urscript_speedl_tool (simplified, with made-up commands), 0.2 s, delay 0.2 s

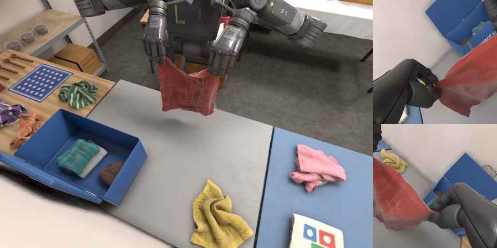R -91 406 544, 1 99 -17, -18 -17 -97, 0, tips 14 40 126, 21 53 126, 3 50 126, -12 47 122, -27 49 110. L 97 396 475, -11 98 -15, 55 18 82, 1, tips 19 -43 122, 20 -61 126, 4 -57 125, -12 -52 121, -28 -55 109. Base. Camera 1514, 0 84 54, 100 0 0

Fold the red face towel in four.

right: speedl(in_tool([0.000, 0.000, 0.000, 0.00, 0.00, 0.00]), a=5)
right: rq_move(254)
right: set_thumb([0.000, 0.000, 0.000])
right: set_index([0.000, 0.000, 0.000])
right: set_middle([0.000, 0.000, 0.000])
right: set_ring([0.000, 0.000, 0.000])
right: set_little([0.000, 0.000, 0.000])
left: speedl(in_tool([-0.002, 0.000, 0.000, 0.00, 0.00, 0.00]), a=5)
left: rq_move(255)
left: set_thumb([0.000, 0.000, 0.000])
left: set_index([0.000, 0.000, 0.000])
left: set_middle([0.000, 0.000, 0.000])
left: set_ring([0.000, 0.000, 0.000])
left: set_little([0.000, 0.000, 0.000])
set_base([0.000, 0.000, 0.00])
